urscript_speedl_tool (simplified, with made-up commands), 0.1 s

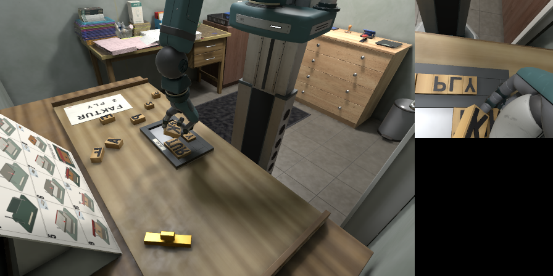R -86 432 591, -52 85 11, 86 51 8, 30, tips 15 15 125, 16 76 125, 7 45 64. Camera 534, 3 62 79, 100 -4 0

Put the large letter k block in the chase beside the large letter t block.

speedl(in_tool([0.071, -0.019, 0.071, -0.47, -0.28, -0.89]), a=5)
rq_move(214)
set_thumb([0.000, 0.000, 0.000])
set_index([0.000, 0.000, 0.000])
set_middle([0.000, 0.000, 0.000])
